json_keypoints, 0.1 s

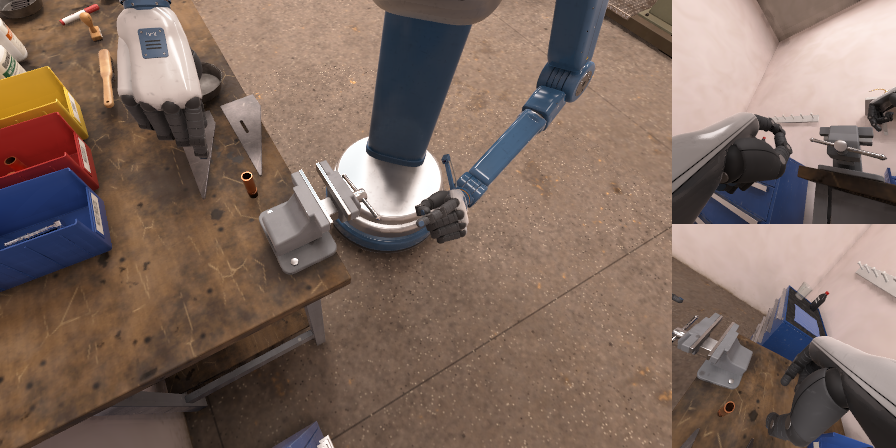R 681 -320 1130, 4 -5 -100, 86 51 1, 33, tips 21 27 176, 22 101 177, 9 62 105, -14 57 93, -30 55 84. L 586 94 861, 64 -76 -10, -54 -36 -76, 0, tips 47 -111 134, 42 -157 172, 8 -57 91, -14 -53 83, -31 -53 77. Camera 1017 34 1581, -46 -13 -88, -29 96 1
{"right": {"points": [675.9, -314.1, 1249.4, 657.5, -334.0, 1129.5, 703.6, -306.9, 1129.8], "thumb": [21.4, 26.8, 176.2], "index": [22.0, 101.4, 177.3], "middle": [8.8, 61.7, 104.6], "ring": [-14.1, 56.9, 92.7], "little": [-30.1, 55.4, 83.9]}, "left": {"points": [508.3, 185.0, 872.7, 580.1, 90.3, 853.2, 590.9, 97.5, 868.4], "thumb": [46.6, -110.8, 134.1], "index": [41.5, -156.6, 171.8], "middle": [7.7, -57.1, 90.6], "ring": [-14.1, -53.3, 83.4], "little": [-31.3, -53.2, 77.1]}}

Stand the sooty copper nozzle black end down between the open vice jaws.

{"right": {"points": [661.4, -301.0, 1224.6, 645.8, -323.4, 1104.8, 689.0, -291.8, 1105.2], "thumb": [21.2, 28.7, 176.4], "index": [21.0, 104.4, 177.9], "middle": [8.8, 61.9, 105.9], "ring": [-14.1, 57.0, 93.7], "little": [-30.4, 55.5, 84.5]}, "left": {"points": [508.1, 184.7, 872.7, 579.9, 90.0, 853.2, 590.7, 97.2, 868.4], "thumb": [46.8, -110.5, 134.4], "index": [41.5, -156.5, 171.8], "middle": [7.7, -57.1, 90.5], "ring": [-14.4, -53.3, 84.1], "little": [-30.9, -53.5, 77.3]}}
